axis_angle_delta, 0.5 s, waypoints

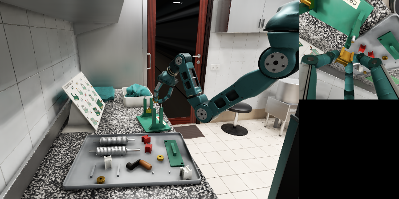R 497 -266 1035, 38 19 -91, -43 90 0, 21, tips 0 -33 153, 10 6 152, -10 6 152. Base. Camera 417 651 1358, 13 -93 -33, -99 -14 1

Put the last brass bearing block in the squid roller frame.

position: -1.0 -0.1 -0.6; rotation: -0.75 0.60 0.27 0.2; gripper: 0.6; thumb: 0.0 2.2 -0.9; index: -0.4 -0.2 -0.2; middle: 0.3 -0.2 -0.2
base: 0.0 0.0 0.0
